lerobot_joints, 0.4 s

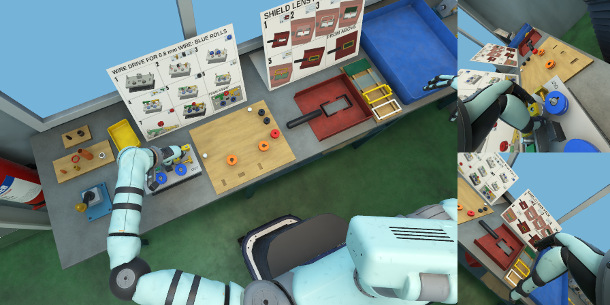R joints -15 97 75 118 147 -124 77, 321 -392 347, 0 0 -100, 100 0 0, 81, tips 13 -10 103, 18 89 104, 3 89 105. L joints 78 76 -71 82 148 -72 -44, 547 291 90, 4 0 -100, -22 97 -1, 14, tips 12 -20 104, 12 -57 105, 6 -38 53. Torso joints 232. Base. Camera 243 240 966, 28 -13 -95, -42 -91 0
{"right_j1.pos": -15.3, "right_j2.pos": 96.8, "right_j3.pos": 75.2, "right_j4.pos": 118.2, "right_j5.pos": 146.8, "right_j6.pos": -124.0, "right_j7.pos": 76.6, "right_grip.pos": 100, "right_thumb_x.pos": 12.6, "right_thumb_y.pos": -10.3, "right_thumb_z.pos": 103.3, "right_index_x.pos": 17.8, "right_index_y.pos": 89.0, "right_index_z.pos": 104.3, "right_middle_x.pos": 3.4, "right_middle_y.pos": 89.5, "right_middle_z.pos": 105.3, "left_j1.pos": 77.6, "left_j2.pos": 75.7, "left_j3.pos": -70.8, "left_j4.pos": 82.2, "left_j5.pos": 147.6, "left_j6.pos": -72.4, "left_j7.pos": -44.4, "left_grip.pos": 18, "left_thumb_x.pos": 11.7, "left_thumb_y.pos": -20.4, "left_thumb_z.pos": 104.0, "left_index_x.pos": 12.3, "left_index_y.pos": -56.5, "left_index_z.pos": 105.1, "left_middle_x.pos": 5.8, "left_middle_y.pos": -37.9, "left_middle_z.pos": 53.0, "t1.pos": 232.4, "forward.pos": 0.0, "left.pos": 0.0, "turn_left.pos": 0.0}

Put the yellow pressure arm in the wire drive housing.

{"right_j1.pos": -15.3, "right_j2.pos": 96.9, "right_j3.pos": 75.2, "right_j4.pos": 118.2, "right_j5.pos": 146.8, "right_j6.pos": -124.0, "right_j7.pos": 76.6, "right_grip.pos": 100, "right_thumb_x.pos": 12.6, "right_thumb_y.pos": -10.2, "right_thumb_z.pos": 103.3, "right_index_x.pos": 17.8, "right_index_y.pos": 89.0, "right_index_z.pos": 104.3, "right_middle_x.pos": 3.4, "right_middle_y.pos": 89.4, "right_middle_z.pos": 105.3, "left_j1.pos": 77.4, "left_j2.pos": 75.0, "left_j3.pos": -70.7, "left_j4.pos": 81.4, "left_j5.pos": 147.9, "left_j6.pos": -73.1, "left_j7.pos": -45.2, "left_grip.pos": 0, "left_thumb_x.pos": 16.4, "left_thumb_y.pos": -53.6, "left_thumb_z.pos": 89.9, "left_index_x.pos": 18.9, "left_index_y.pos": -24.5, "left_index_z.pos": 89.1, "left_middle_x.pos": 5.8, "left_middle_y.pos": -37.4, "left_middle_z.pos": 53.7, "t1.pos": 232.3, "forward.pos": 0.0, "left.pos": 0.0, "turn_left.pos": 0.0}
